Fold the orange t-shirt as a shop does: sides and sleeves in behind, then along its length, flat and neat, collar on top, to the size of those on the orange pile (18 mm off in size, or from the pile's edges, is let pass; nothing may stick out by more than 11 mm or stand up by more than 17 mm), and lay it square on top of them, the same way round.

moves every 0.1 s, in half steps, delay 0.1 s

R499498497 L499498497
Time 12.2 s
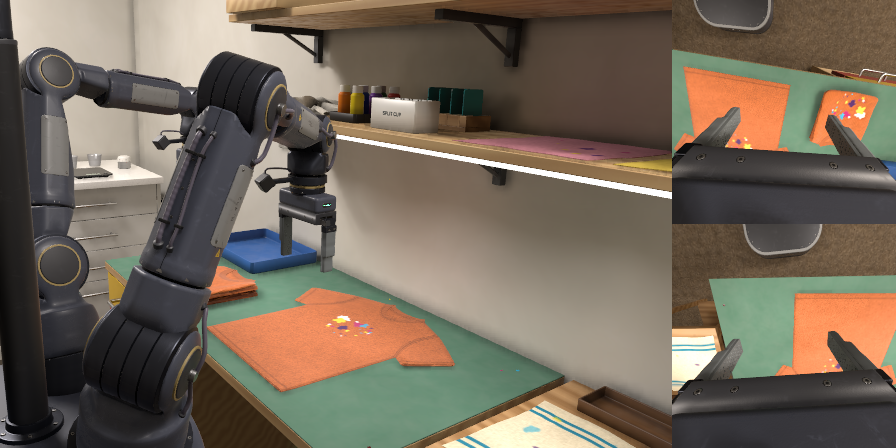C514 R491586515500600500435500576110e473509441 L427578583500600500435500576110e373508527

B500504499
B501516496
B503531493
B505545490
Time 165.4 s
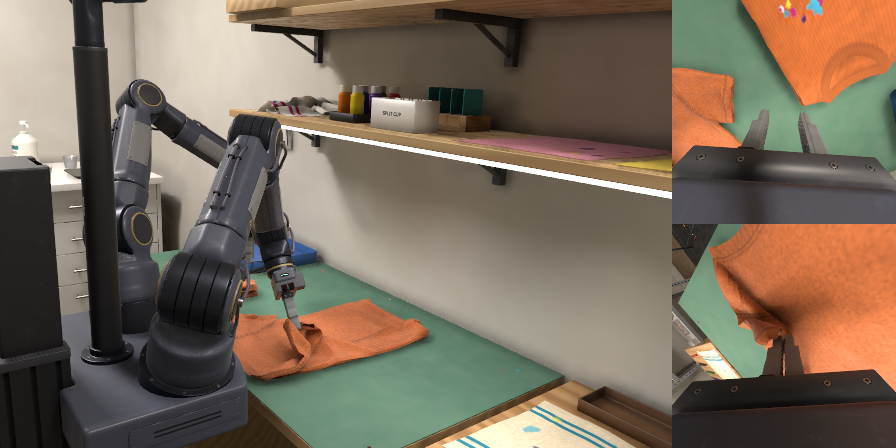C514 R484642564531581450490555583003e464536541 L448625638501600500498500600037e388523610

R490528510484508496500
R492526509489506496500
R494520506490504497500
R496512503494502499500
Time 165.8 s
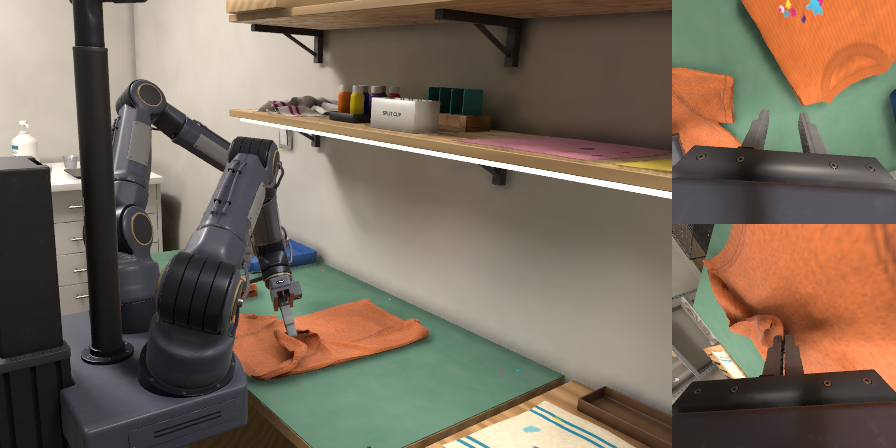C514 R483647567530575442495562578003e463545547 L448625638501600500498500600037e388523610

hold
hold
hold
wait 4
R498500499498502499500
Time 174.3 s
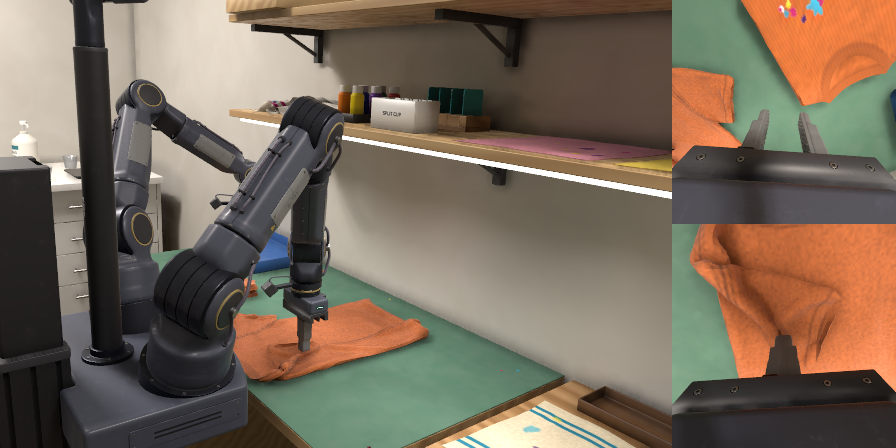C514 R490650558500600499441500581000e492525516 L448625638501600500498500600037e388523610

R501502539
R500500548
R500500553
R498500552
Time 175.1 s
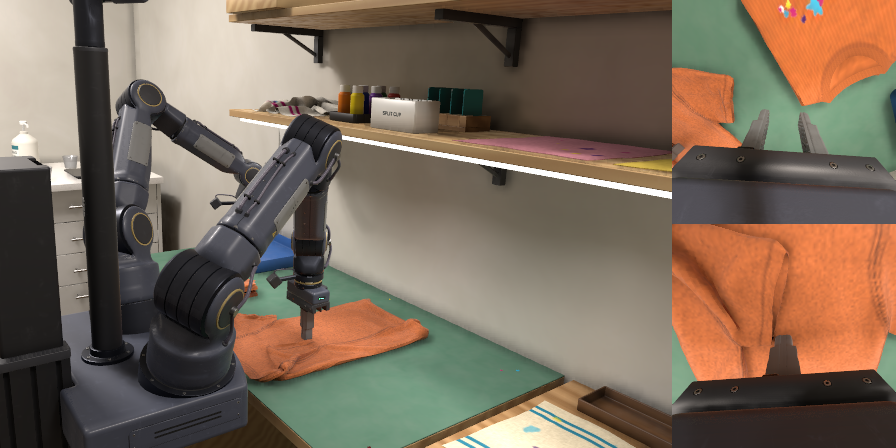C514 R490652578500600499441500581000e492534527 L448625638501600500498500600037e388523610

R498482503
R497464494
R495450488
R493448484502500497500
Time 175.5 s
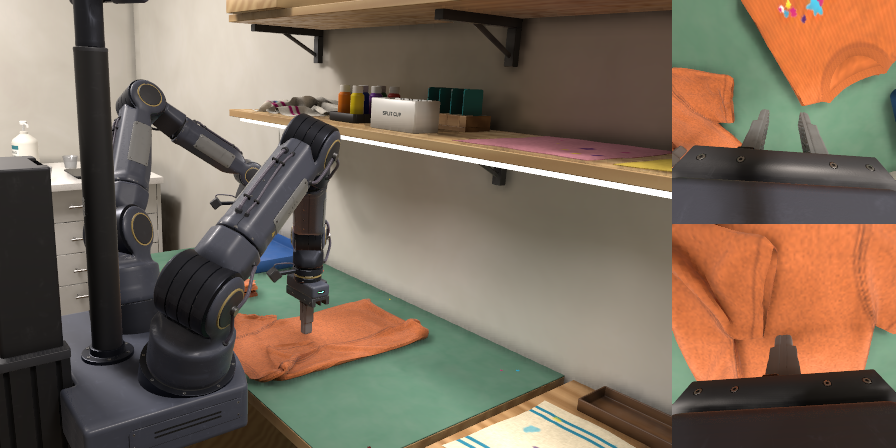C514 R489646579500600500441500581000e491530523 L448625638501600500498500600037e388523610

R490452481505500496500
R490456474506500494500
R489460466507500492500
R488464461505500491500
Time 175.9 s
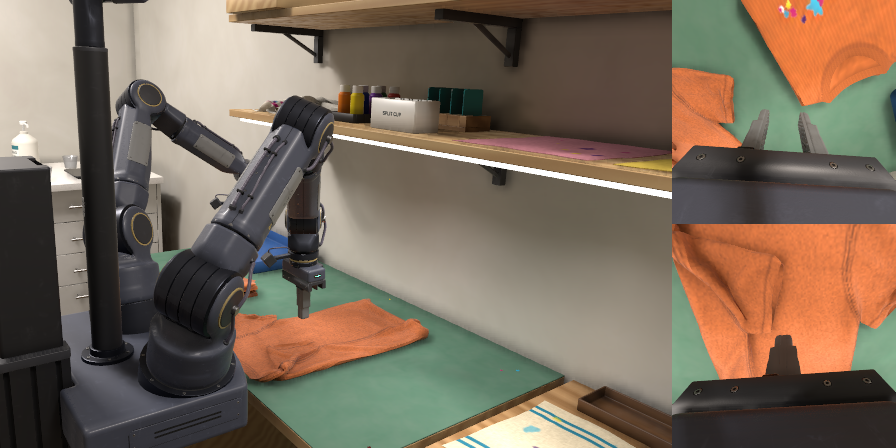C514 R488637575503600502441500581000e487523518 L448625638501600500498500600037e388523610

R487464458505500491500
R487468458506500494500
R487472458506500494500
R490476460503500495500
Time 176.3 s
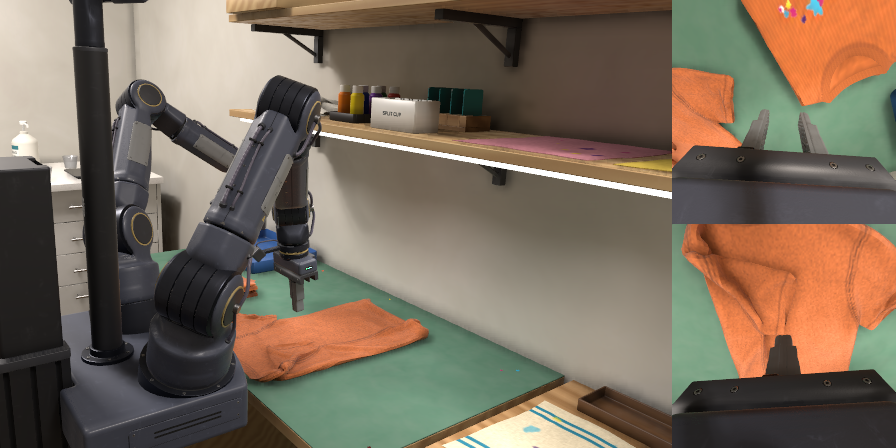C514 R485630567509599507441500581000e482515508 L448625638501600500498500600037e388523610

R490478465503500495500
R491482467503500495500
R491486475
R495490484501500498500
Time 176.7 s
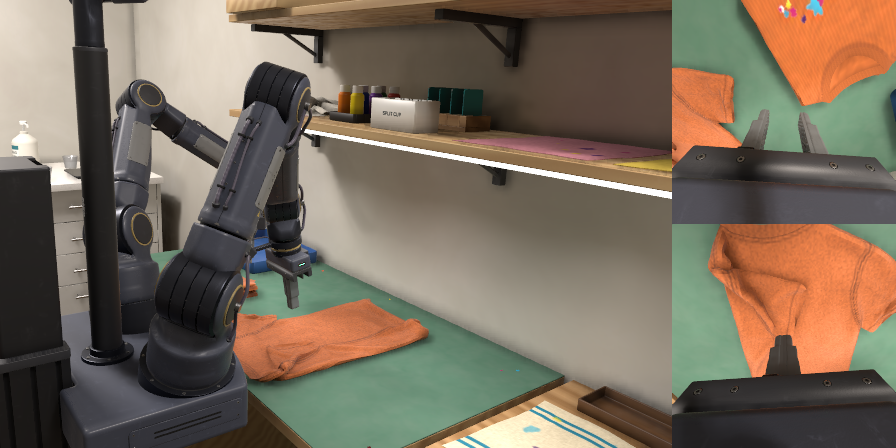C514 R483625560513599510441500581000e478510500 L448625638501600500498500600037e388523610

R497494489
hold
hold
hold
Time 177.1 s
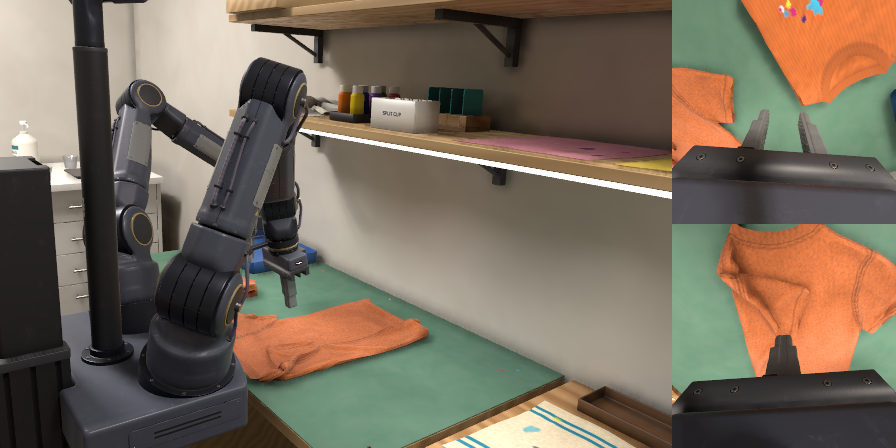C514 R482624558514599510441500581000e477509498 L448625638501600500498500600037e388523611

R497502496
R496506495499500502500
R493512496
R490518497498500503500
R487524495497500505500
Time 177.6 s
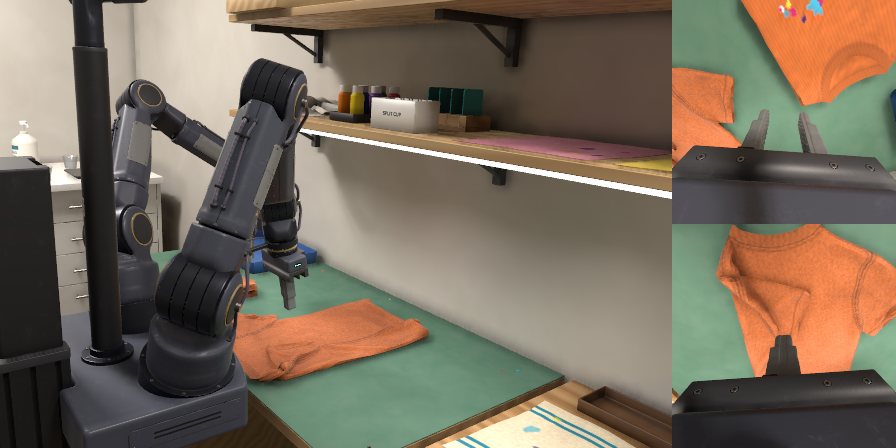C514 R481626557513599509441500581000e477510499 L448625638501600500498500600037e388523610

R484528496496500507500
R482532495493500508500
R484534496493500508500
R484536496495500509500
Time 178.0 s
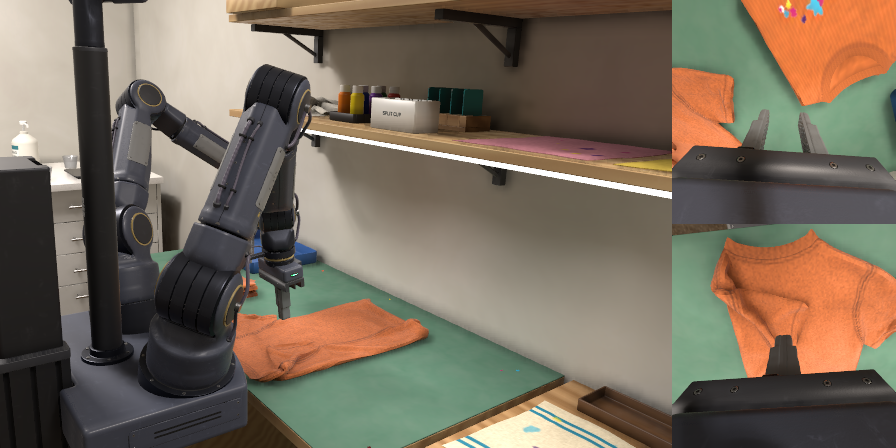C514 R478632557508599506441500581000e479512505 L448625638501600500498500600037e388523610

R486538497495500509500
R492536498495500509500e525526530
R495536497496500507500e525528530
R497538498498500503500
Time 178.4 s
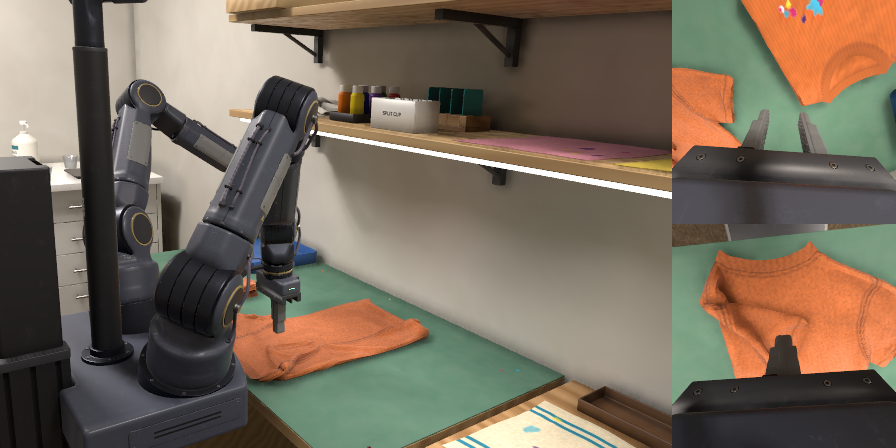C514 R476641557501600501441500581000e483518513 L448625638501600500498500600037e388523610

R498542499499500502500
R498540499
R498534499
R500524500
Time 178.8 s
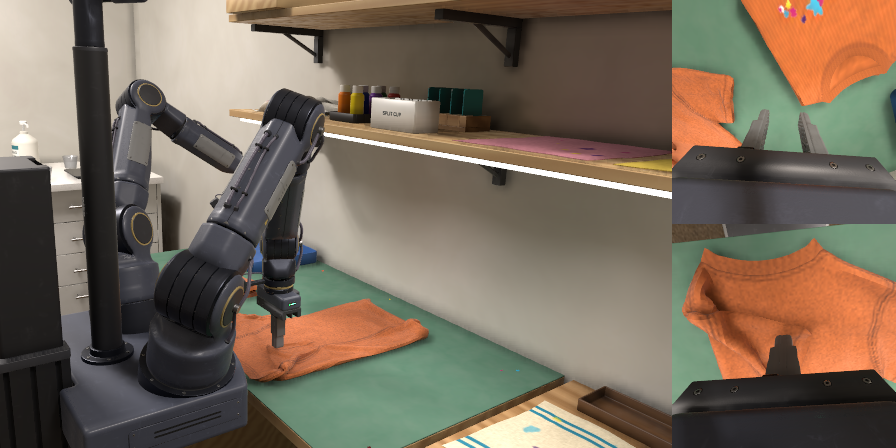C514 R475650557500600500441500581000e484523520 L448625638501600500498500600037e388523610

R499512502
R495504509
R492500518
R493498526
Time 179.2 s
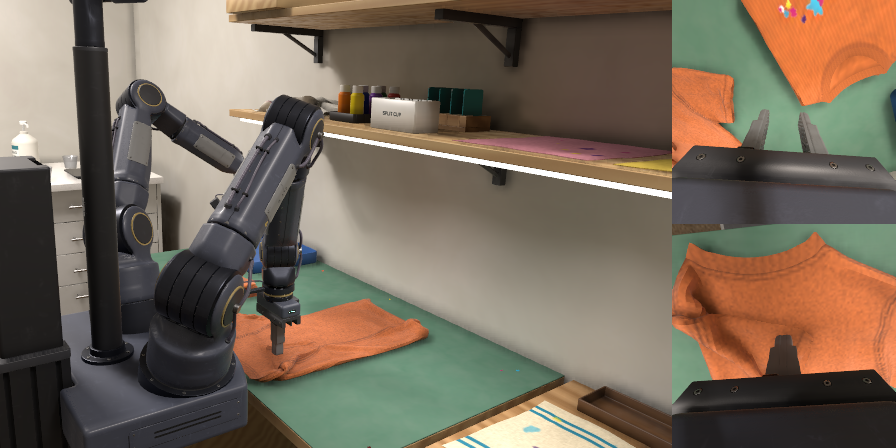C514 R475652558500600500441500581000e484524522 L448625638501600500498500600037e388523610

R494498527
R495498520
R497498514
R499488506
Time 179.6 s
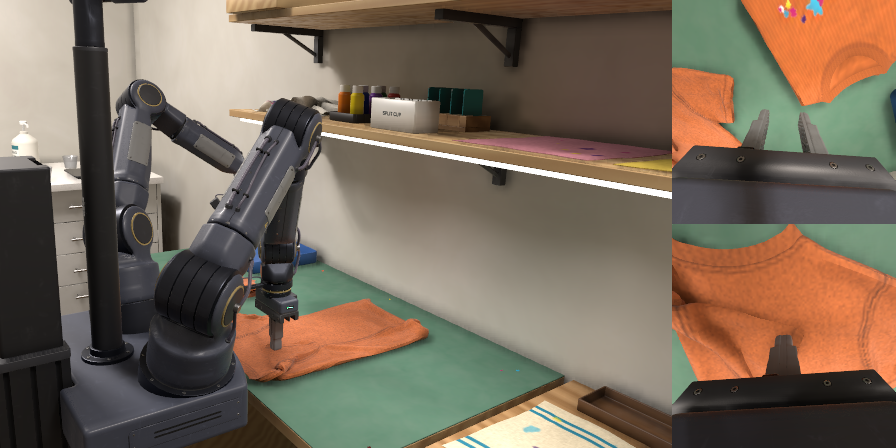C514 R473652564500600500441500581000e483526524 L448625638501600500498500600037e388523610

R500476500
R501462498
R501454498500500500510
R503454495501500498509
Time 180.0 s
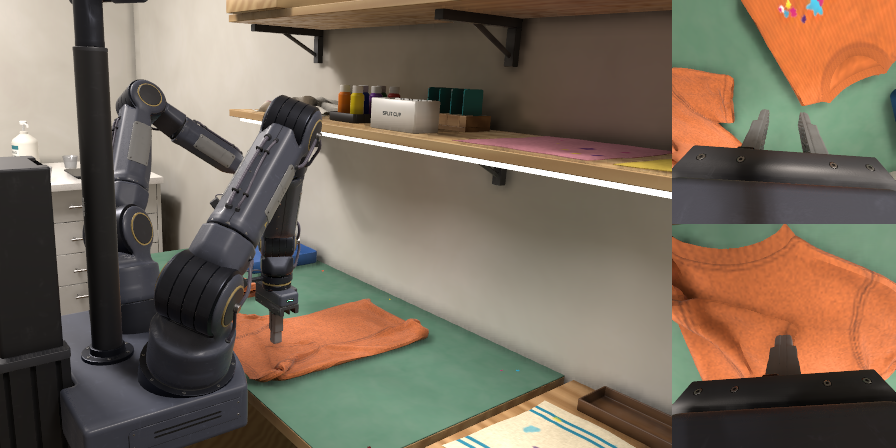C514 R473646565500600500441500581000e483522520 L448625638501600500498500600037e388523610

R503458490502500497517
R505458482503500495500
R511456476506500494517
R515458469506500494500
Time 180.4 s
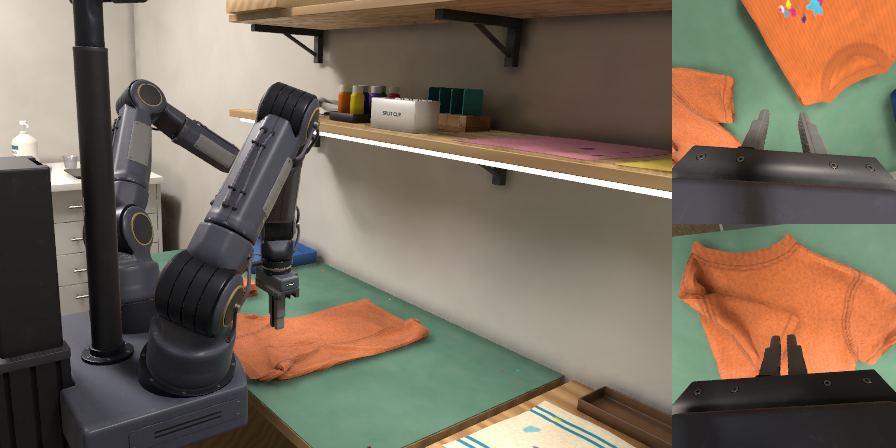C514 R475637563503600502441500581019e481516511 L448625638501600500498500600037e388523611

R518460464503500495505
R519462462503500495500
R518466464502500497504
R516472468502500497500
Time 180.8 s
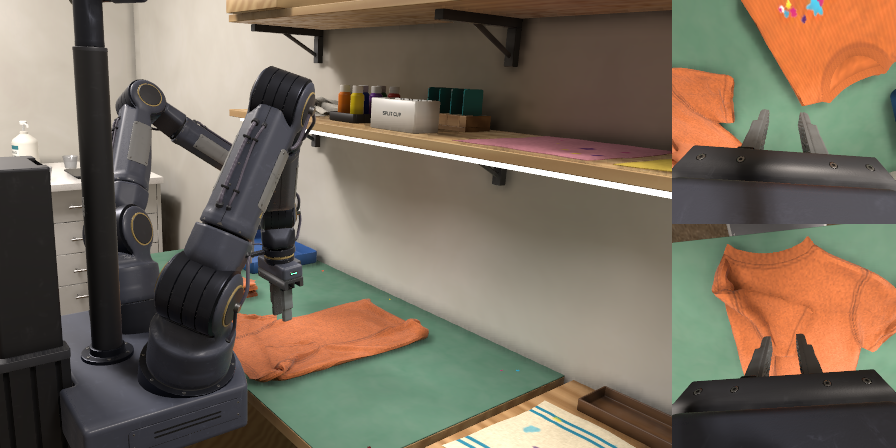C514 R478629556507600505441500581034e480511500 L448625638501600500498500600037e388523611

R513476473502500497500
R509484480
R506490485
hold
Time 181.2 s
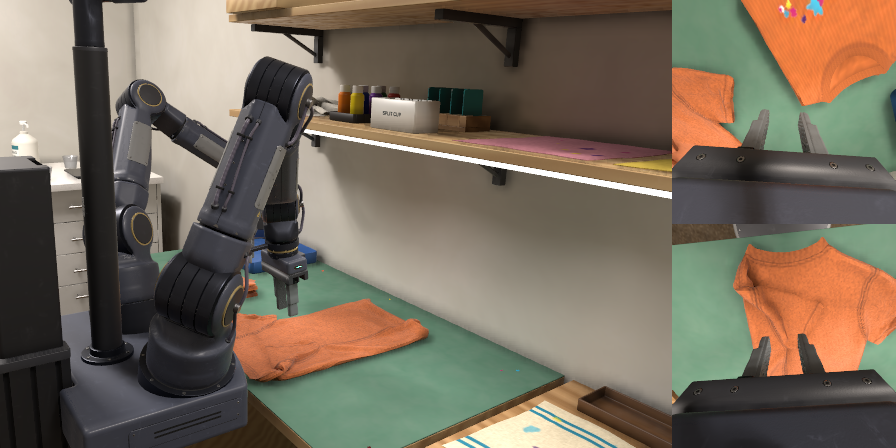C514 R481625551508599506441500581034e479509494 L448625638501600500498500600037e388523611

hold
R498498499
hold
R499498497
R501500494
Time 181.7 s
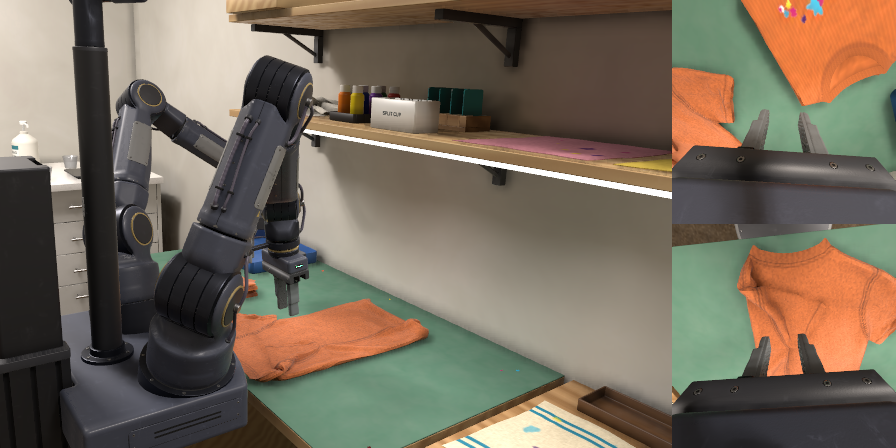C514 R481624550508599506441500581034e480509493 L448625638501600500498500600037e388523611

R501504489499500502496
R500510484498500503500
R499514477496500507490
R500518468493500508500
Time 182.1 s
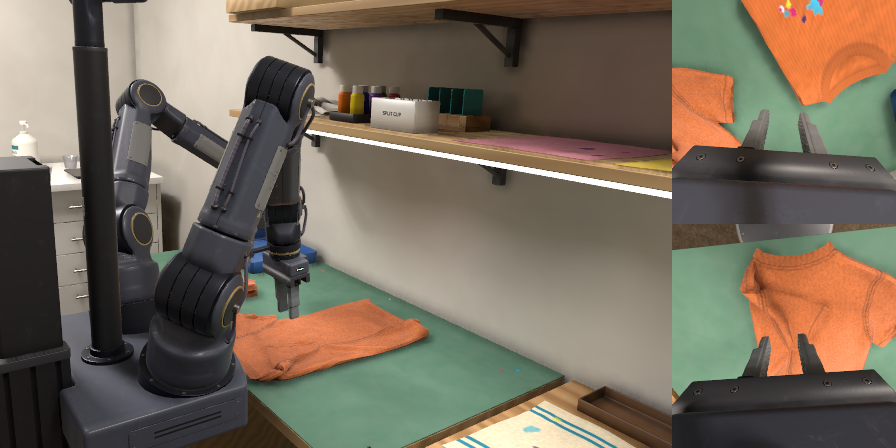C514 R481626548506600505441500581034e480509493 L448625638501600500498500600037e388523611

R502522464492500509483
R501526462491500511500
R502528464490500513475
R501532466489500515500
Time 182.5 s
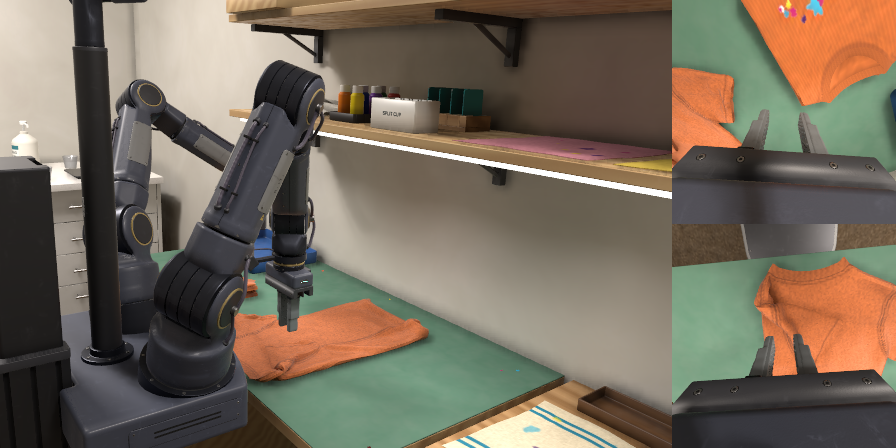C514 R482631541499600499441500580016e484510493 L448625638501600500498500600037e388523611

R501534470489500515491
R499536477490500513500
R499538486491500511500
R498544492
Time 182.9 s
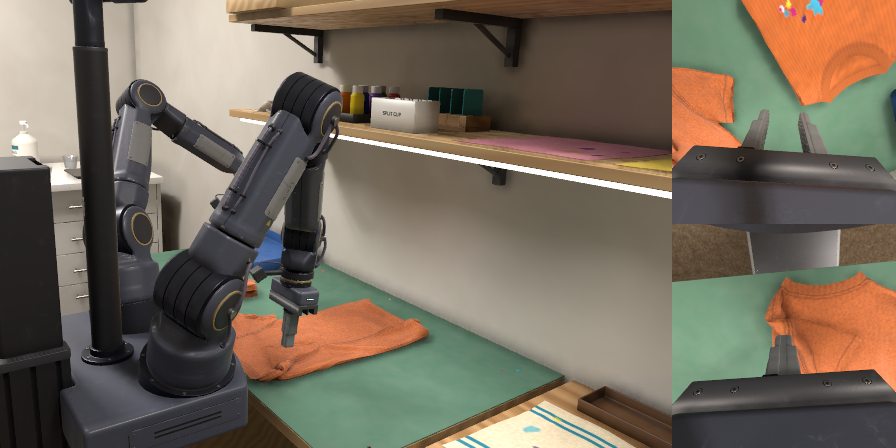C514 R482638536488599491441500580000e491515496 L448625638501600500498500600037e388523611

R497546496
R497546496e520528534
R499542497e519528531
R498532495e511520525
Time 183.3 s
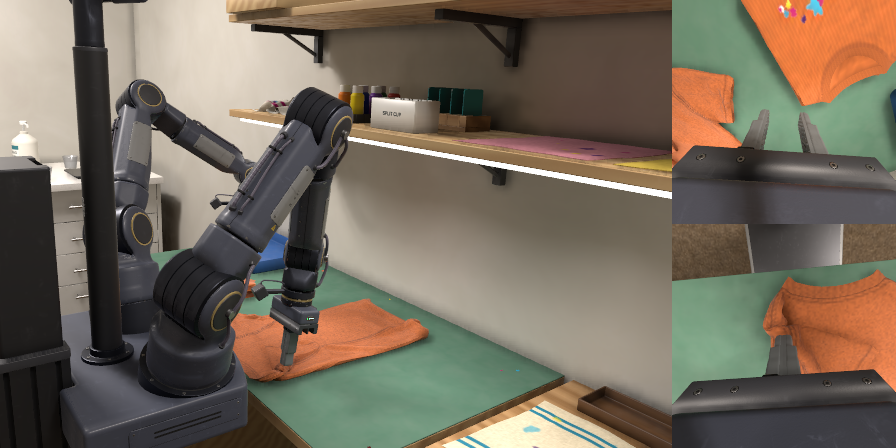C514 R481649535487599490441500580000e496520504 L448625638501600500498500600037e388523610

R497516494e501508514
R490506485e497500505
R483502477e494496499
R480500470e490492497
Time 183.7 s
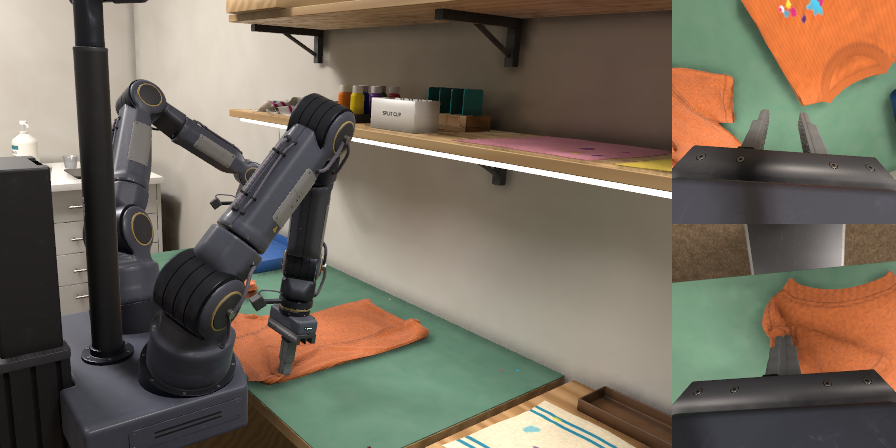C514 R480652533487599490441500580000e497523508 L448625638501600500498500600037e388523610

R481500469e490492497
R482500474e494494499
R487498481e495496497
R492490489e497492489 L501498498
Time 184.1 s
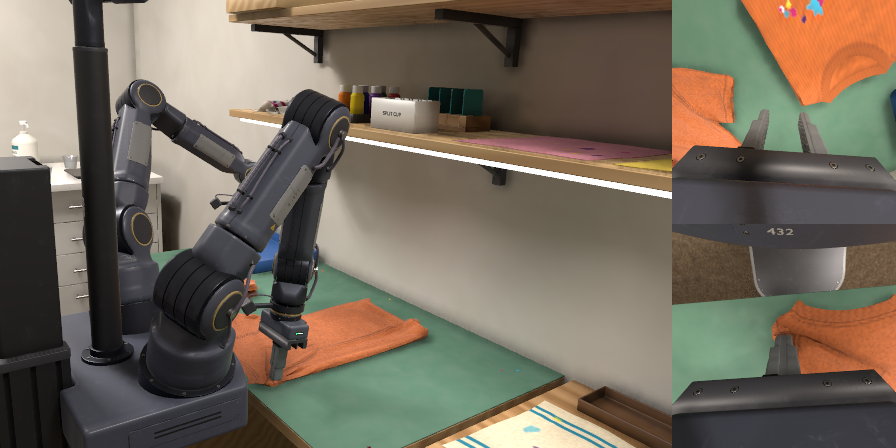C514 R476652528487599490441500580000e494521507 L448625638501600500498500600037e388523610

R497478494e497486477
R499464497e495478465
R501456498500500500510e490474456
R503454504504500497509
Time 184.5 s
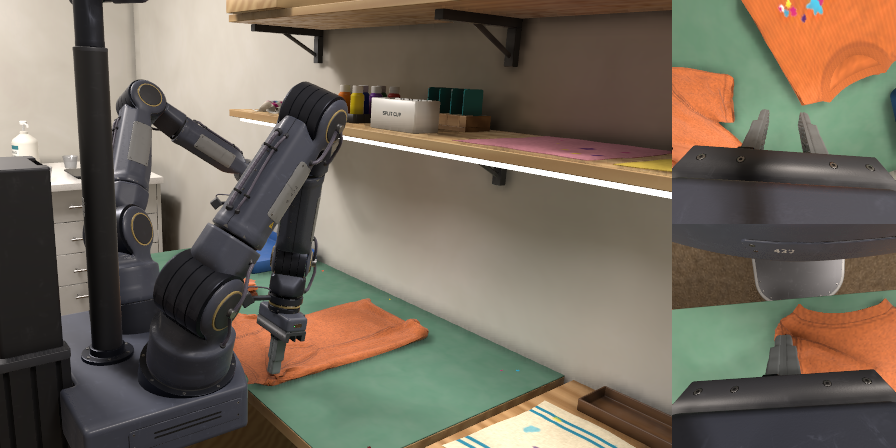C514 R476646527487599490441500581000e493518502 L448625638501600500498500600037e388523611

R502456508507500492517
R504456521510500487500
R506456533511500485516
R510458547511500485500
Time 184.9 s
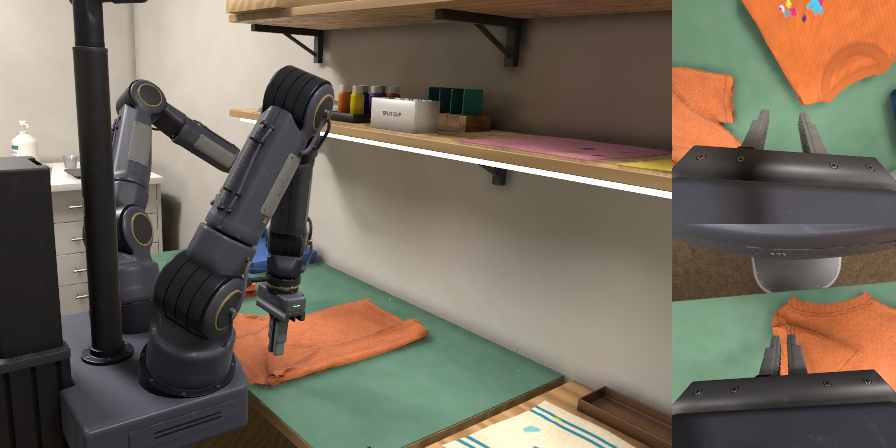C514 R477636532495600497441500581019e486511492 L448625638501600500498500600037e388523611

R512460552511500485512
R512462557510500487500
R510466552509500489504
R509472546508500491500
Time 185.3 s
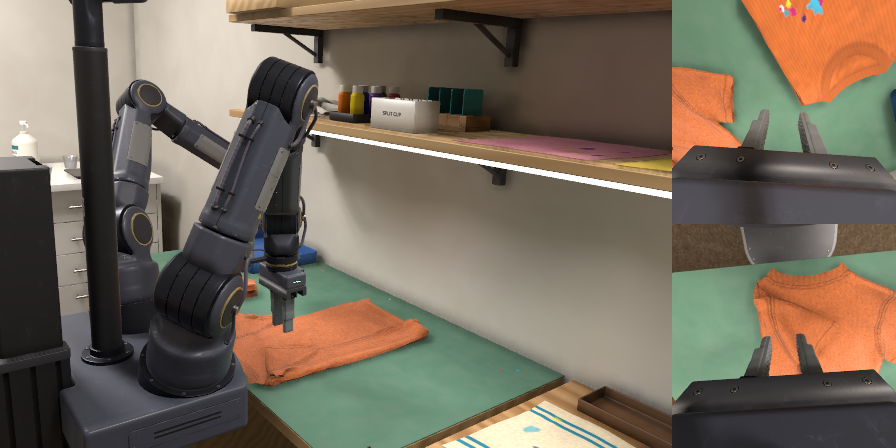C514 R479629542503600502441500581035e482509492 L448625638501600500498500600037e388523611

R508476539507500492500
R506484526505500496500
R506490515
R502494505501500498500
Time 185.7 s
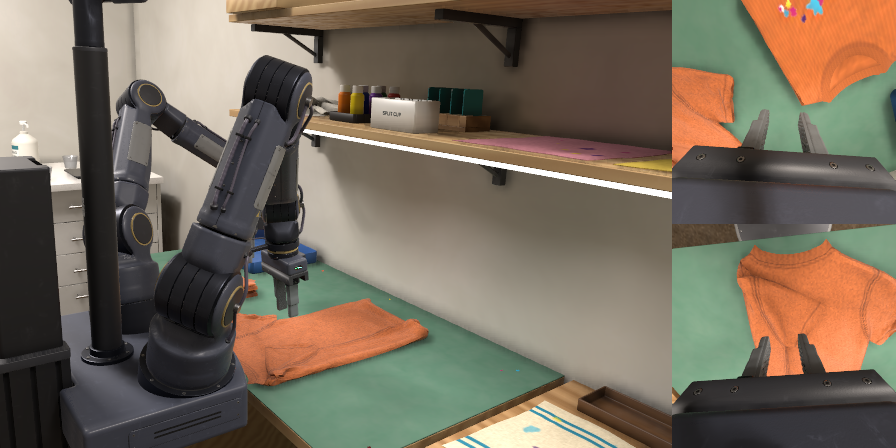C514 R481624550508599506441500581035e479508493 L448625638501600500498500600037e388523611

hold
hold
hold
R505500503 L500498496
R513500510503500499500 L499500493
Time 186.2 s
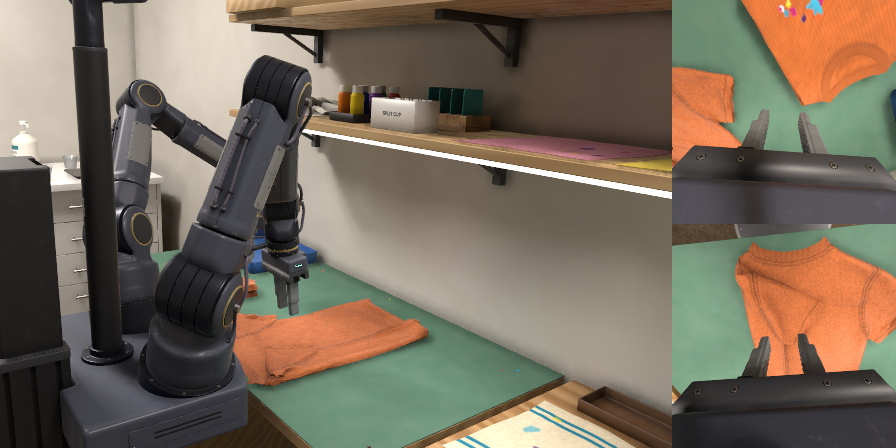C514 R481624551509599506441500581035e479509493 L448625638501600500498500600037e388523611

R525500521504500497500 L501502489500502500500
R533500530503500495500 L503504486
R543500542503500495500 L505506480500504500500
R549500552506500494500 L504508477499504502500
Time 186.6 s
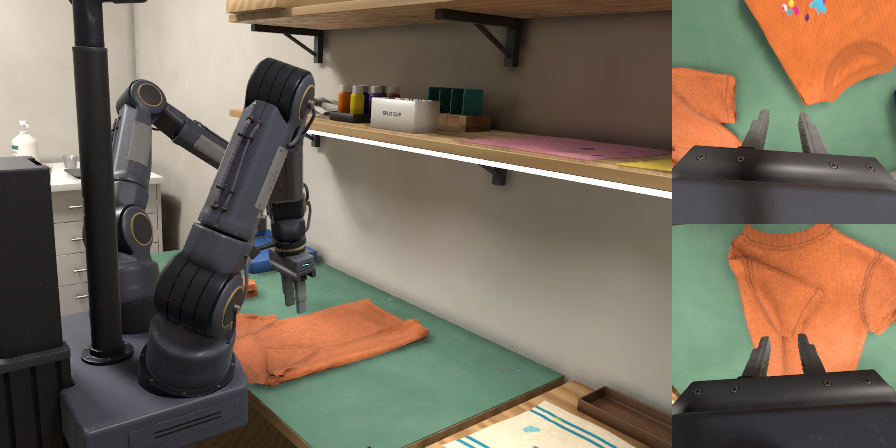C514 R486624555511599508441500581035e480510496 L449625637501600500499500600037e389523610

R552502559507500492500 L505510475499504502500
R552504563507500492500 L505512475500504500500
R548504566507500492500 L504512472498506499500
R544504564507500492500 L504512472498506499500
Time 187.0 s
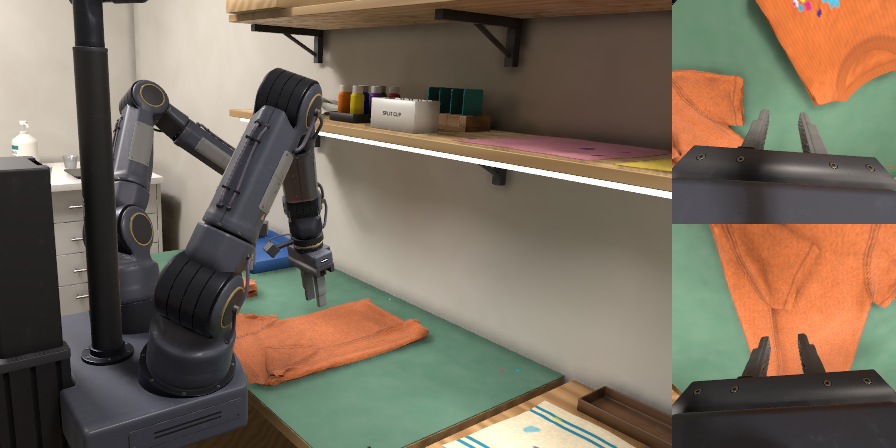C514 R498625570516598512441500581035e484515506 L450628631500600499503501600037e390523611

R542504565507500492500 L505512471500504500500
R539506565507500492500 L506512469500504500500
R535506568504500493500 L506514469
R530508569504500493500 L504514468497502501500
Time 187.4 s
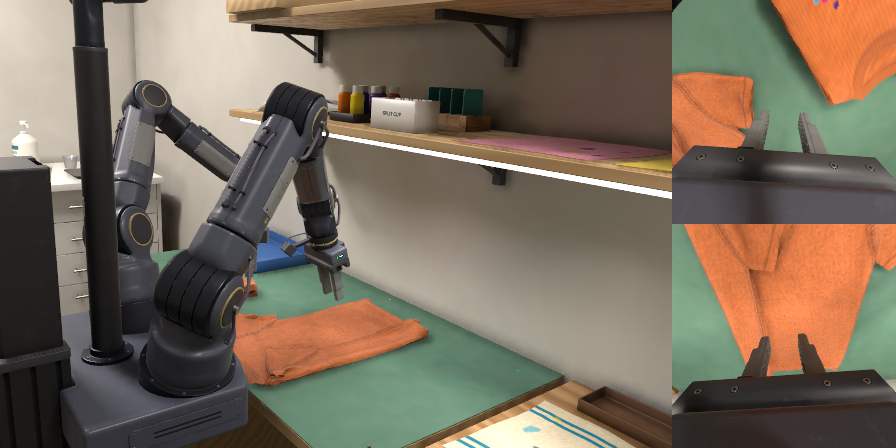C514 R507627584521596516441500581035e486521516 L451631625500600499506501600037e392523611

R525510578503500495500 L504514463
R519512584501500494500 L505514462
R515516588 L505514462
R512518589500500496500 L504516461498500499500
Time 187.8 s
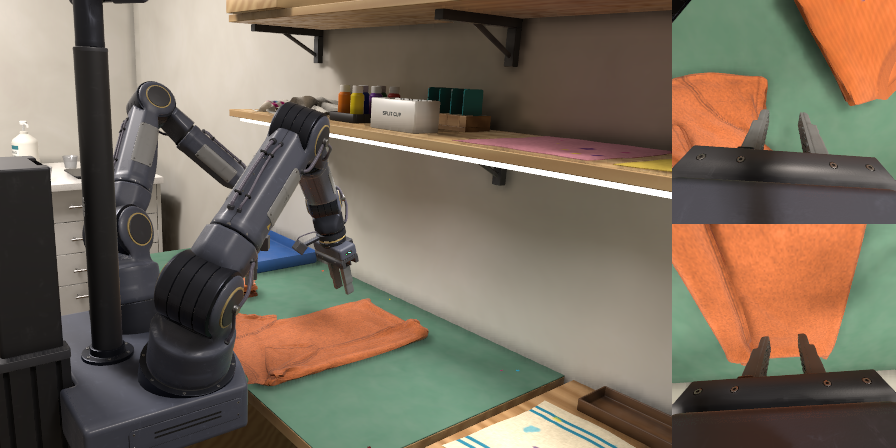C514 R512629602525596516441502581035e486532529 L452635618500600497507503600037e395524611

R509520586503500495500 L504516461e513510510
R506522579503500495500 L505518466
R505524569503498495500 L504520472
R505526556501498494500 L503520479497500501500
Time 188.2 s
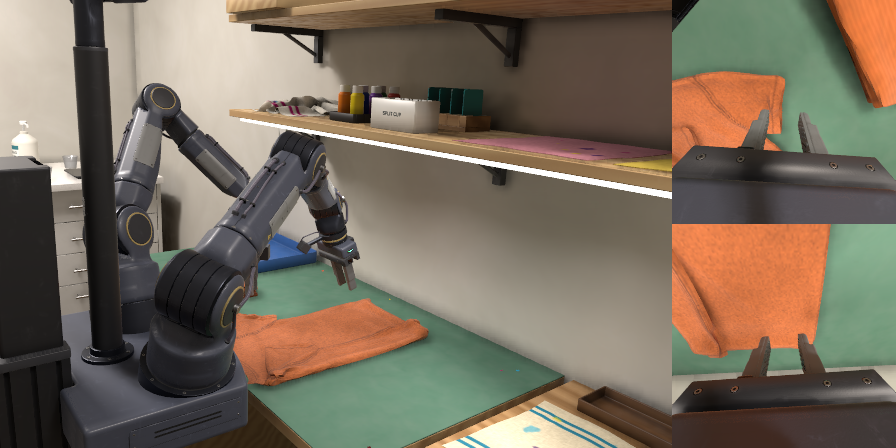C514 R514634620528595517441503581035e484547541 L453639611500600497507503600037e398525613

R505528544 L502524485
R504534534 L502528492
R504538525 L503530495
R504538518 L499530497
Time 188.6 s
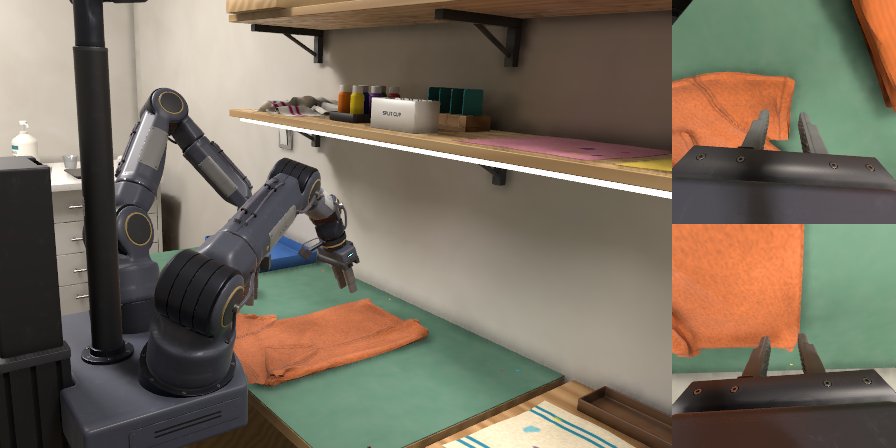C514 R515640629530594517440504580035e482557547 L454644609500600495507505600037e401528615

R502538513 L499530497
R502532508 L499524497
R501522503 L502516497
R500512500 L501510498
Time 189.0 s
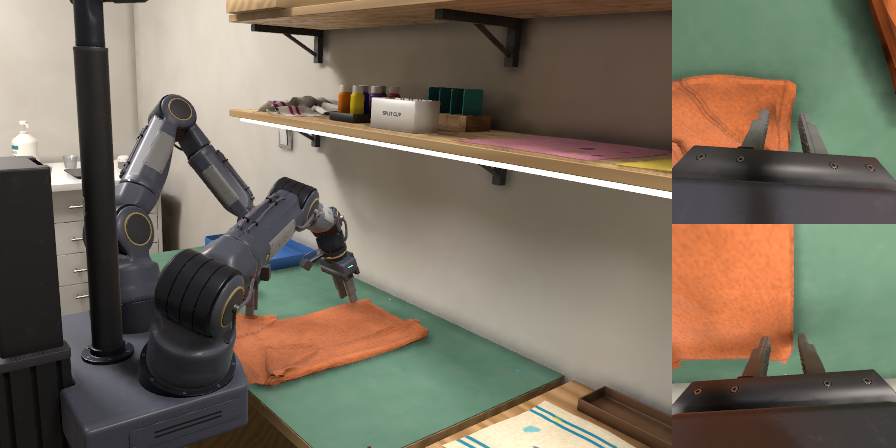C514 R516649633530594517440504580035e482568550 L454651609500600495507505600037e405531618

R499504497
R499502497 L499500497
hold
R499498497
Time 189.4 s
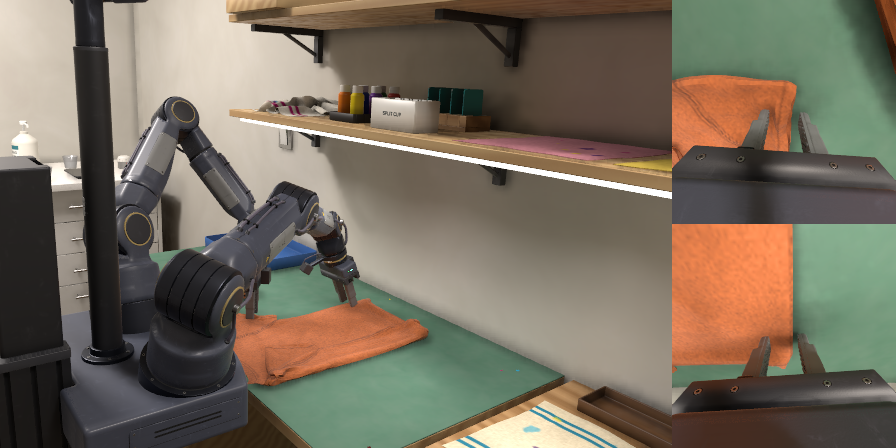C514 R516651633530594517441504580035e482568551 L454652609499600495507505600037e406532618

hold
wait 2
R500496496
hold
hold
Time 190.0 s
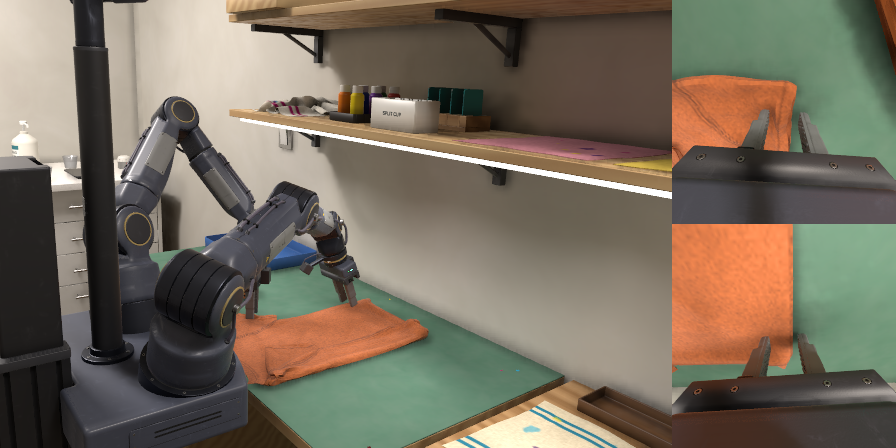C514 R516651633530594517440504580035e482568550 L454652609500600495507505600037e406532618

hold
R499500497 L499500497
R501502498 L499502497
R501504498 L499502497
R501504498 L499502497
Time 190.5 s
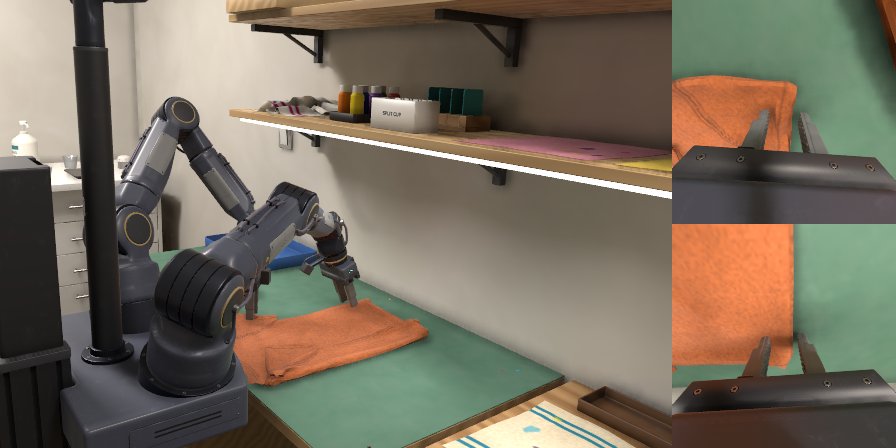C514 R516651633530594517440504580035e482569551 L454652609500600495507505600037e406532618

R501504498 L499504497
R501504498 L499504497
R501504498 L501504498
R501504498
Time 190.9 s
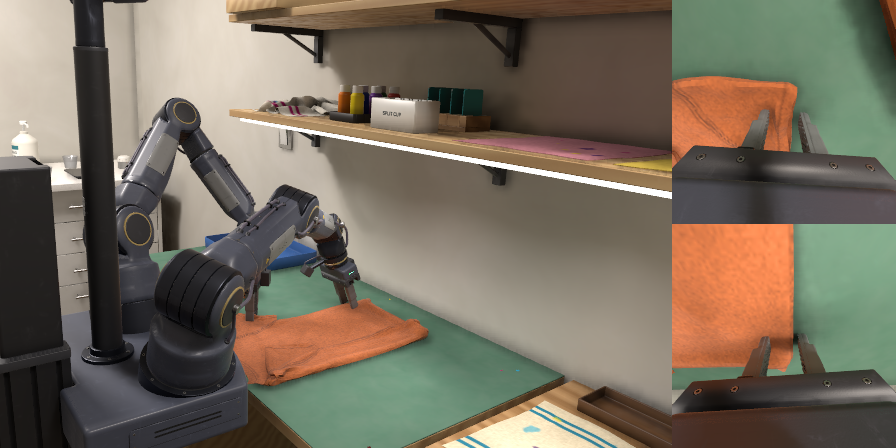C514 R516652633530594517440504580035e482570551 L454653608500600495507505600037e407533618

R502502497 L499502497
R502500497
hold
hold
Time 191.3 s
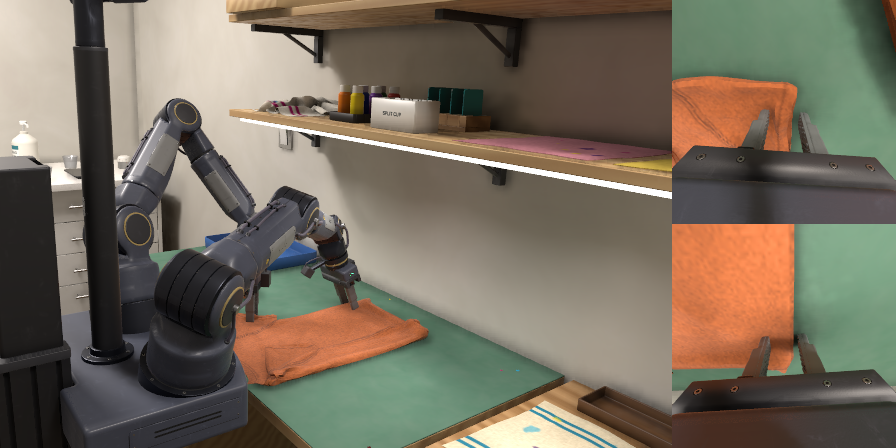C514 R517653633530594517440504580035e482571551 L454654608500600495507505600037e407533619

hold
R499498497500500500489 L499500497500500500487
hold
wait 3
R499500497
